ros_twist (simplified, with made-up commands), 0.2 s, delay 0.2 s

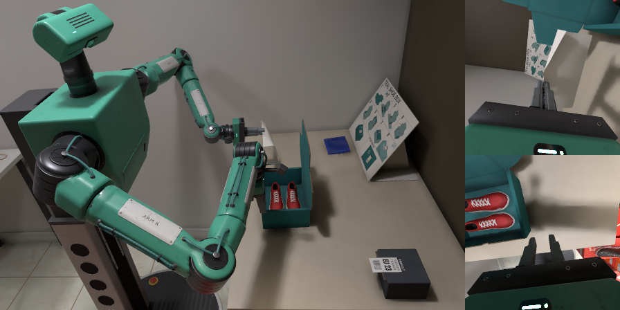R 511 5 157, 13 0 -99, 3 -100 0, 25. L 504 420 196, 99 13 -10, -10 -1 -99, 2. Base. Camera 583 -860 940, -14 82 -55, 99 9 -12

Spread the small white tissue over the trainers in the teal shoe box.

right_twist: {linear: {x: 0.000, y: 0.000, z: 0.000}, angular: {x: 0.00, y: 0.00, z: 0.00}}
right_gripper: {position: 0.025}
left_twist: {linear: {x: 0.105, y: -0.198, z: 0.000}, angular: {x: 0.00, y: 0.00, z: 0.00}}
left_gripper: {position: 0.000}
cmd_vel: {linear: {x: 0.000, y: 0.000}, angular: {z: 0.00}}
